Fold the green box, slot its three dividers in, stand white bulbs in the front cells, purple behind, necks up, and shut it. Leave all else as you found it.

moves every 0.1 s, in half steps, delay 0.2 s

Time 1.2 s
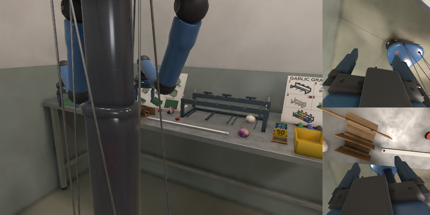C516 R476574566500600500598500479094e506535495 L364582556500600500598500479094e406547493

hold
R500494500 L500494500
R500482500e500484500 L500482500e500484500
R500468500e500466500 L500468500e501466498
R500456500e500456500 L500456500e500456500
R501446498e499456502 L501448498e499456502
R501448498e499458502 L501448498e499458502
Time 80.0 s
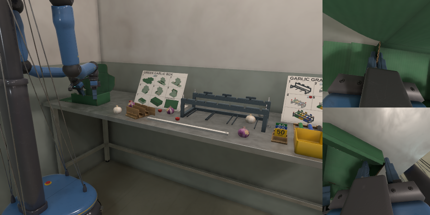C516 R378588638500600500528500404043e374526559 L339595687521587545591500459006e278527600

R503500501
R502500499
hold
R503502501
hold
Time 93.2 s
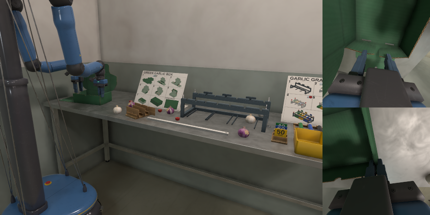C516 R388587645500600501595500468011e376525567 L333584679501600502466502406049e287525613

R501530502498502501507
R498528501
R500528500
R500528500
R500530500
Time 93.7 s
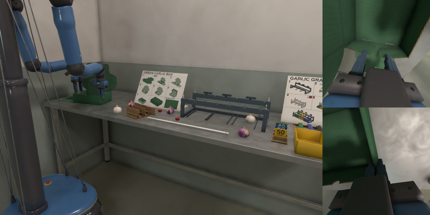C516 R388590645500600501595501467011e376525567 L333584679501600502466502406049e287525613

hold
hold
hold
R500532500
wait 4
R500534500
hold
hold
hold
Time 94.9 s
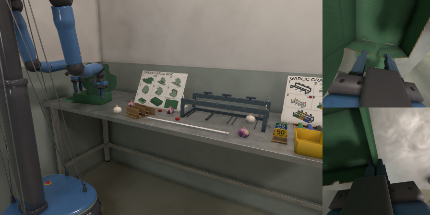C516 R388590645500600501595500467011e376525567 L333584679501600502466502406049e287525613

hold
R500536500
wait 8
R501520502498500501490
R501506502498500501510
R500502504498500501508
hold
hold
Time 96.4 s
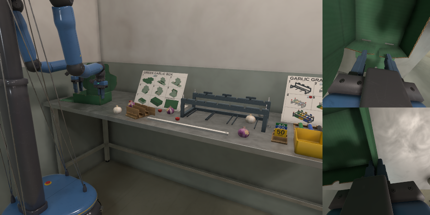C516 R388590645499600500595501468013e376525567 L333584679500600501466501406049e287525613

R501502502499500498510
R496498502498500501500
R490494503499500503521
R485492506
R485496506
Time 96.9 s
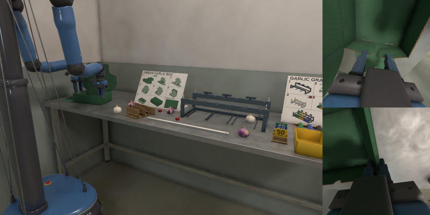C516 R387589646499600500595501468029e376525567 L333584679501600501466502406049e287525613

R489504506
R495510503499500498495
R499520503
R501530502500502500490
R499534503500502500490
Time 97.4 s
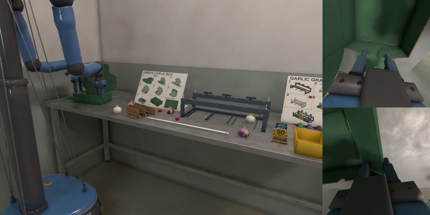C516 R385589646500600500595500468041e375525568 L333584679500600502466502406049e287525613

R498540501498500501490
R497532504499500503487
R501520502501500502469
R505512502
R509506500
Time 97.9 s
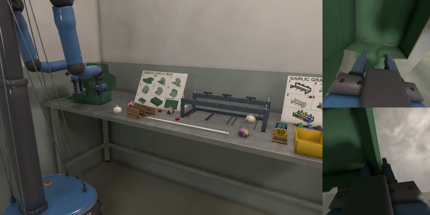C516 R386596646500600500595500467029e376525568 L334584679501600501466502406049e287525613

R505504502
R505504502
R507502501498500496500
R509502500496500493500
R509502500495500491500
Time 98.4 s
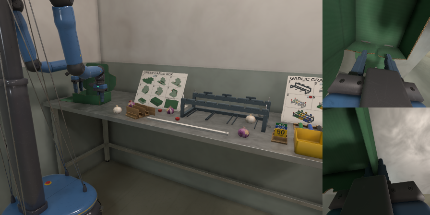C516 R387596645500600500594500467013e376525568 L333584679501600501466502406049e287525613

R511502499496500488500
R511502499495500487500
R511502499494500485500
hold
hold
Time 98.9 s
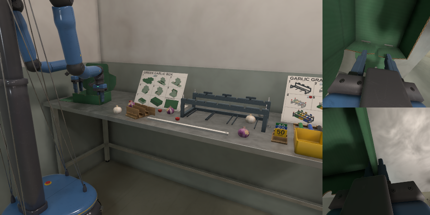C516 R388596645506600498594494467013e375525568 L333584679501600501466502406049e287525613

hold
hold
R508504498
hold
R510508497
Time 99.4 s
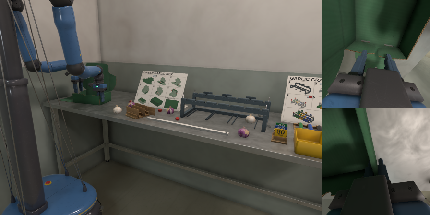C516 R388596645507600498594493467014e375525569 L333584679501600501466502406049e287525613

R510514497
R510516497
R510520497
R510524497
R512526496
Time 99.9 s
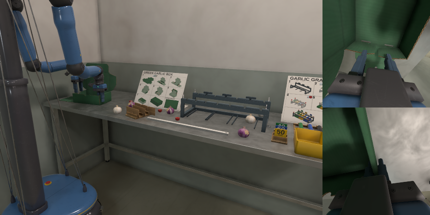C516 R388596645506600498594493467014e376524569 L333584679501600502466502406049e287525613

R512528496
R512530496
hold
hold
hold
R512532496
R512534496
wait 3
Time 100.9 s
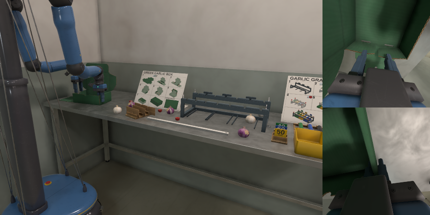C516 R388596645506600498594494468014e376524569 L333584679501600502466502406049e287525613

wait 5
R506518499
R504506503496500493510
R504502503496500493508
hold
hold
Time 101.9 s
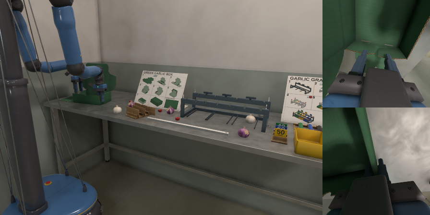C516 R388596645506600498594494468014e375525569 L333584679500600501466502406049e287525613

R499498503497500495507
R495484503501500502500
R491470505504500512518
R488464504504500516500
R488464507505500513509
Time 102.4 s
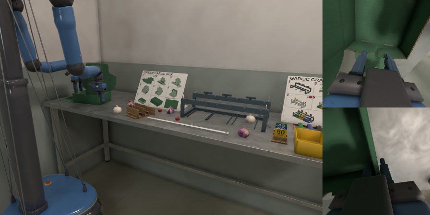C516 R387594646506600498594493468022e375525568 L333584679501600501466502406049e287525613

R496476505
R504490500497500499481
R509496500
R511500499500500500490
R512502498500500500490
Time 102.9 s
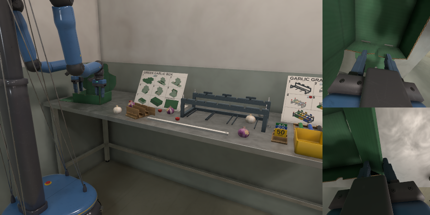C516 R386587646500600500595500468023e376525567 L333584679500600502466502406049e287525613

R512502498
hold
R506502499
R506502499499502498488
hold
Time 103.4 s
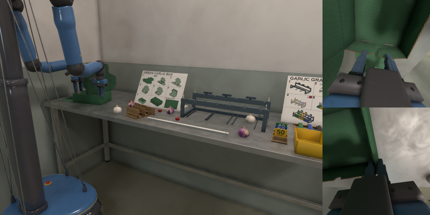C516 R388587646499600500595501468012e376525567 L333584679501600501466502406049e287525613

hold
R504504500
R504508500
R504510500
R504512498
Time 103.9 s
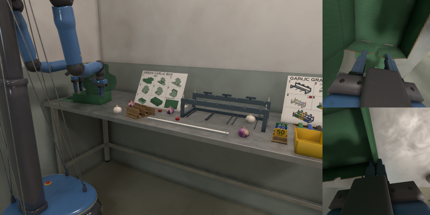C516 R388587646499600500595501468009e376525567 L333584679501600501466502406049e287525613

R504518498 L498516496496498502500
R504522498
R504526498
R504528498
hold
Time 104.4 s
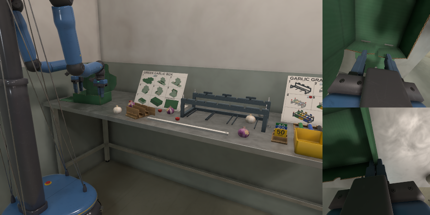C516 R388587645500600500595500468008e376525567 L333584679501600502466502406049e287525613

hold
hold
hold
hold
hold
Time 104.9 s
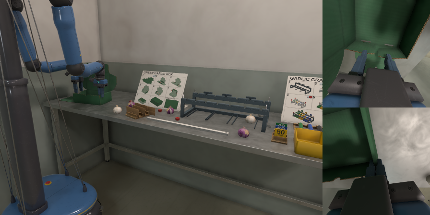C516 R388587645500600500595500468008e376525567 L333584679501600502466502406049e287525613

R502530499500502500507
R502532499
R502536499
R502538499
R502540499
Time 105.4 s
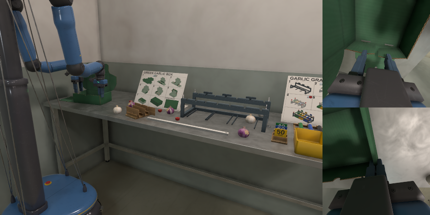C516 R388587645500600500595500468008e376525567 L333584679501600502466502406049e287525613

R502530499498502501507
R502532499
R502532499
hold
R502530499
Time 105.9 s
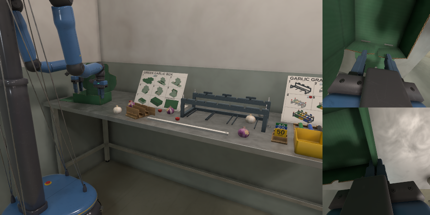C516 R388589646500600501595500468010e376525567 L333585679501600501466502406049e287525613

hold
hold
R502524499498502501490 L497490499
R502518499 L496468500496492502504
R502510499 L493462508497472499500
R502506499 L485472510497452499507
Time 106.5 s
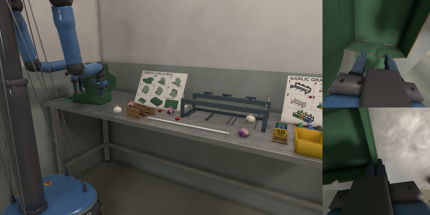C516 R388590646500600501595500468009e376525567 L333582678500600500467500406050e287525613

R502504499 L478484509496438497500
L476492510495430498503
L474494511495428498500
R499504498 L474496511497428499504
R494504494498506501500 L476496510497428499500
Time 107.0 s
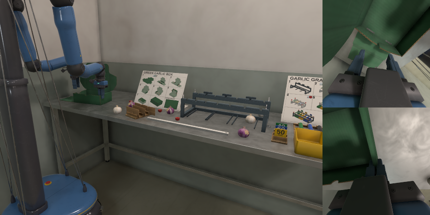C516 R388590646500600501595500468009e376525567 L328577681502600497519497402060e286525614

R490504489498512501500 L476496510495428498503
R488504486498514501500 L474496511495428498500
R489504488498512501500 L474496511496428497503
R492508493 L476496510496432497500
R495512496 L478502509497442499500
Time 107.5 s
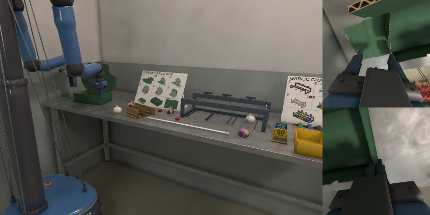C516 R386590644501600500591500459009e375525564 L320575684507600497581492442070e284525613

R498514496499502503500 L478526514
L475552520501502502504
L470570525501516502500
L469578528501520502500
L470574525501520502500
